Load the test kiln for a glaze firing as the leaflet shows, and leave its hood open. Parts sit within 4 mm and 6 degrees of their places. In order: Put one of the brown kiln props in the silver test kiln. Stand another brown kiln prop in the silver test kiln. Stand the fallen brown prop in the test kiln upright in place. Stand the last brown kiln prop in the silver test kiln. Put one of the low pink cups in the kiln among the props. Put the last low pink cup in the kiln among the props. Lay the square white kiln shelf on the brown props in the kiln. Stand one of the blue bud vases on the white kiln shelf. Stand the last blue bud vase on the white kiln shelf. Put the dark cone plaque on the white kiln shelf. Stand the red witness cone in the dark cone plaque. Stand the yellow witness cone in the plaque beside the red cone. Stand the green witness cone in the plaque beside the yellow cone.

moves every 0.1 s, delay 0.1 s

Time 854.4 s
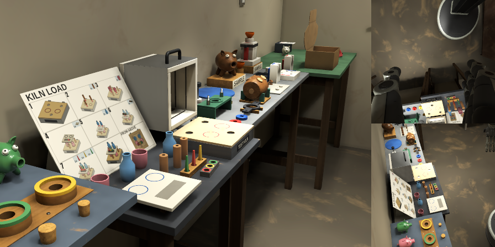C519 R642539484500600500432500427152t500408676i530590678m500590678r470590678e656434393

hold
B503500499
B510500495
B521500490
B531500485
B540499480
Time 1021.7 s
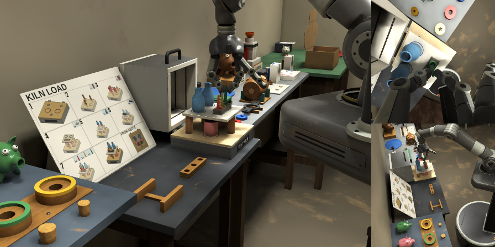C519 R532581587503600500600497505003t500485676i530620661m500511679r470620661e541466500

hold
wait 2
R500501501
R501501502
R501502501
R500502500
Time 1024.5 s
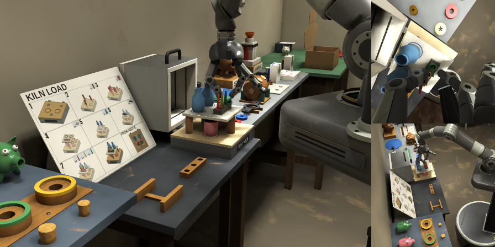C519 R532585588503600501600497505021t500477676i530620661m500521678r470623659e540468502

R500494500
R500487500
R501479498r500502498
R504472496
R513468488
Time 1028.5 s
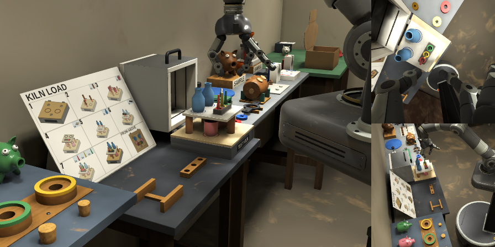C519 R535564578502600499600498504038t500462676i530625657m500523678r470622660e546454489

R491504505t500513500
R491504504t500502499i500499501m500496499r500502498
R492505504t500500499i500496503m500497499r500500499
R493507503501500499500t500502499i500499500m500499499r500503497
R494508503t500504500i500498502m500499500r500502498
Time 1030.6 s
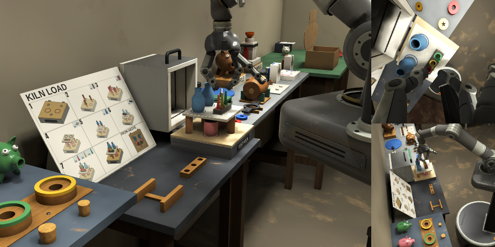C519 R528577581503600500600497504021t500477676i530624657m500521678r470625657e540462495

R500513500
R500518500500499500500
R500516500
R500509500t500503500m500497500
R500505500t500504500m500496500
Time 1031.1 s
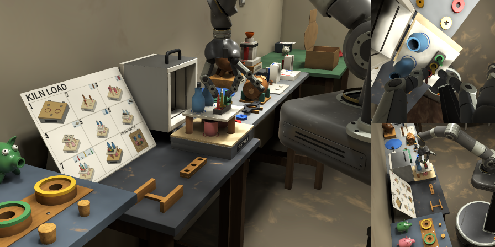C519 R528584581502600500600498508021t500477676i530624657m500521678r470625657e539465497

R500503500t500504500
Rt500504500m500496500
Rt500504500m500496500
R500499499t500504500
R501498499t500504500m500496500
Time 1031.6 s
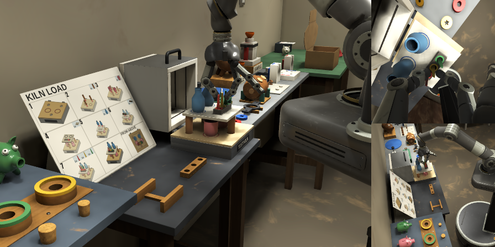C519 R528585581502600500600498508011t500482675i530624657m500516678r470625657e539466498

Rt500504500m500496500
Rt500504500m500496500
Rt500499500m500499500
Rt500501500i500497502m500498499r500497503
Ri500495504r500495505
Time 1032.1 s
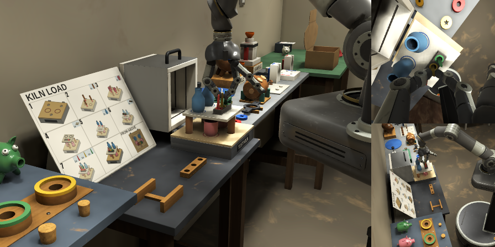C519 R528585581502600500600498508004t500486676i530624657m500513678r470625657e539465497

Rt500503499i500494505m500497499r500493506
Rr500496503
Ri500496503r500499501
Ri500497502r500498501
R501500499r500497502
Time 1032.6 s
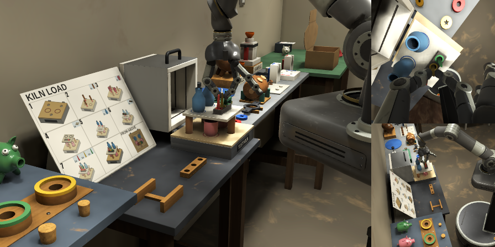C519 R528585581502600500600498508004t500486676i530618663m500513678r470619662e539465497

R502500498i500499501r500498501
R501501498r500499501
Rt500501499
Rt500501500m500499500
R500502500t500499500m500501500
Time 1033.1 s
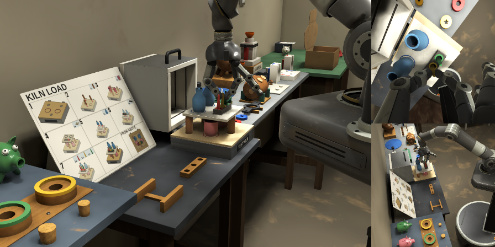C519 R528585581502600500600498508003t500486675i530615664m500513678r470616664e539465497

Rt500497500m500502500
Rt500496500m500504500r500500499
Rt500495500m500505500
Rt500493500i500505496m500506500r500505496
Ri500507495r500507495
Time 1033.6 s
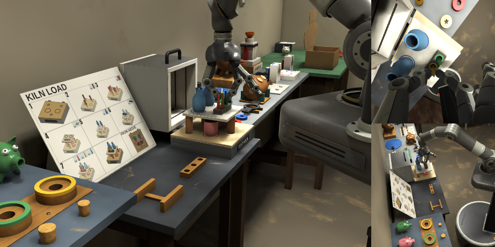C519 R528586581502600500600498508011t500482676i530615664m500516678r470615664e539465497

Ri500507494m500503500r500507495
Ri500505496r500504496
Rr500502498
Rr500502498
hold
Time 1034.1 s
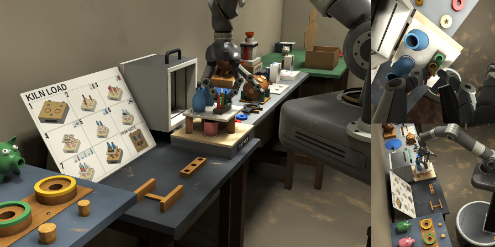C519 R528586581502600500600498508021t500477676i530625657m500521678r470623658e539465497

hold
R500501500500506500500
R500501501500511500500
R500501501500510500500
R500500501500508500500
R501500500500505500500
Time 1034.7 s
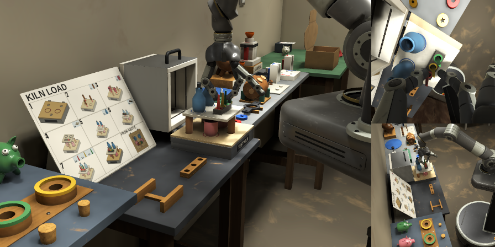C519 R528586581502600500600498496021t500477676i530624657m500521678r470624657e538466497

hold
hold
Rt500504500m500496500
Rm500495500
Rt500504500m500495500
Rt500504500m500495500
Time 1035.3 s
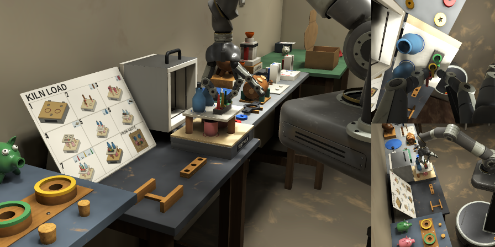C519 R528586581502600499600498491016t500479676i530624657m500518678r470624657e537466497

Rt500504500m500495500
Rt500504500m500495500
Rt500504500m500495500
Rt500504500m500495500
Rt500501499m500497498r500499501
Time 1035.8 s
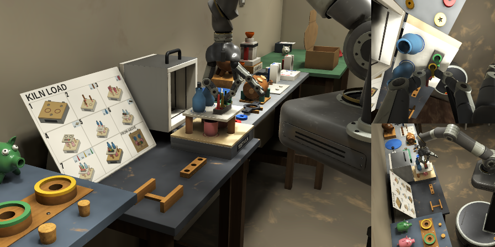C519 R528586581502600499600498492004t500484676i530624657m500512679r470624657e537466497

Ri500498502m500497498r500496504
R500500500i500497503r500494505
Ri500496503r500494505
hold
R500499500i500498502r500497502
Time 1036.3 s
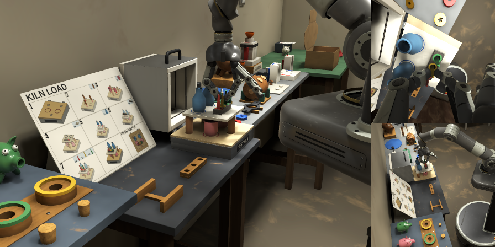C519 R528586581502600499600498492004t500484675i530620661m500511678r470618662e537466497

R499498501500499500500i500496503
R499498501500496500500
R500499500500494500500i500498502r500499501
R500500500500493500500i500499501
R500500500500493500500
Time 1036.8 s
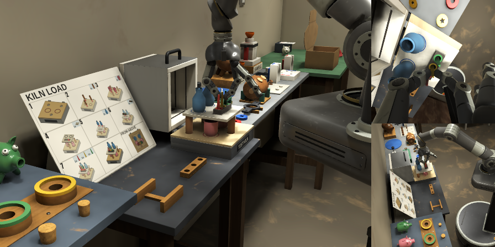C519 R528585581502600500600498498004t500484675i530617663m500511678r470616664e538466497

R500500500500495500500i500501499
Ri500501499
hold
Ri500499501
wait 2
R500500500500499500500i500501499
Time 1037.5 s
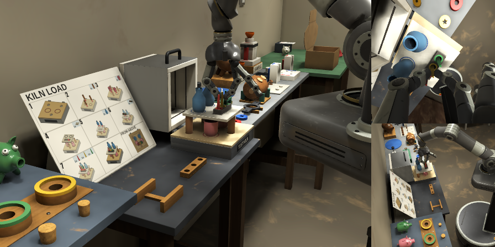C519 R528585581502600500600498504004t500484675i530617664m500511678r470615665e539466497

R501500500
R501500500500499500500
Rt500501500i500500499m500498499
R500501500i500499501m500499500
Rt500499500m500501500
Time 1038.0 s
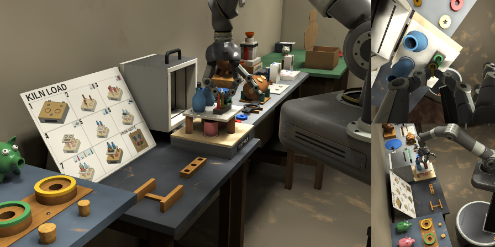C519 R528585581502600500600498505004t500483675i530617663m500511678r470615665e539465498

Rt500498500m500502500
Rt500496500m500504500
Rt500495500m500505500
Rt500495500i500504497m500508500r500504497
Rt500497500i500506495r500507495
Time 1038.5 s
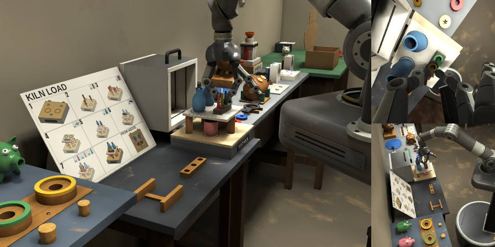C519 R528586581502600500600498505013t500479675i530617664m500516678r470615664e539466498

Ri500506494r500507494
Ri500505496r500505495
Rr500503497
Rr500503498
R500501500
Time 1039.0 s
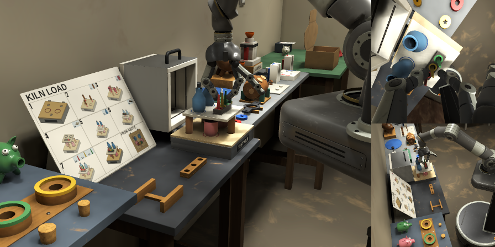C519 R528586581502600500600498505020t500477676i530624657m500521678r470623658e539466498

hold
R500500500
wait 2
R500494500
R500487500
R502479499
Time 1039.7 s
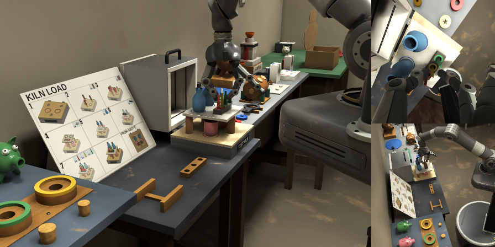C519 R528585581502600500600498505020t500477676i530624657m500521678r470625657e539465497

R505472497
R515468492
R526468486500500501500t500495500m500504500
R534469483t500487500m500513500
R536471481499500501500t500479500m500520500
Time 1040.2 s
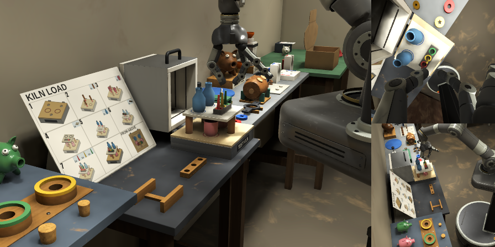C519 R537568577501600501600499505024t500475676i530624657m500523678r470625657e548452488

R533476482t500474500m500525500
R530481485t500472500m500527500
R521487489499500500500t500471500m500528500
R513491493t500469500m500528500
R507495497t500472500m500528499
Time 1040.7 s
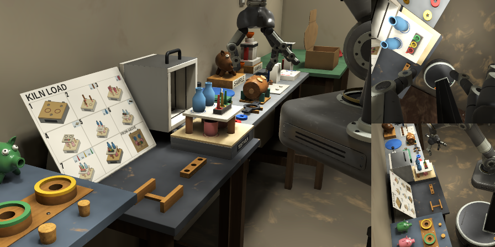C519 R551558569500600500600500505089t500444676i530624657m500556679r470625657e557444481

R504498498t500472499m500526499
R502500499500500500500t500483500
hold
Rt500496499m500501500
hold
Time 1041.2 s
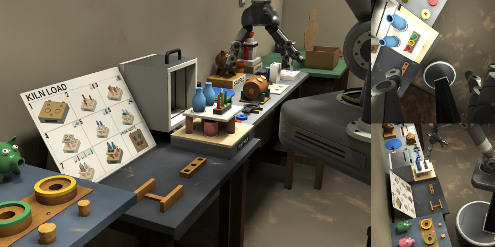C519 R554556568500600500600500505152t500409677i530624657m500591678r470625657e558443480

hold
hold
Rt500499500
hold
hold
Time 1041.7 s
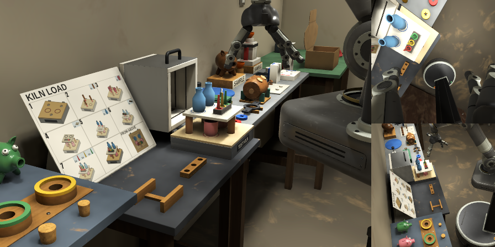C519 R554556568500600500600500505152t500407676i530624657m500590678r470625657e558443480

hold
hold
hold
hold
hold
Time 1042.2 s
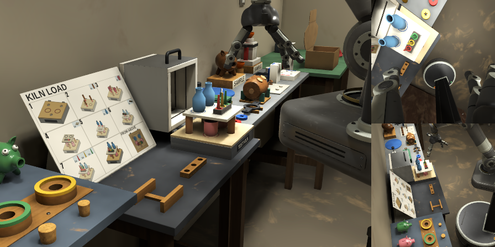C519 R554556568500600500600500505152t500407676i530624657m500590678r470625657e558443480

done
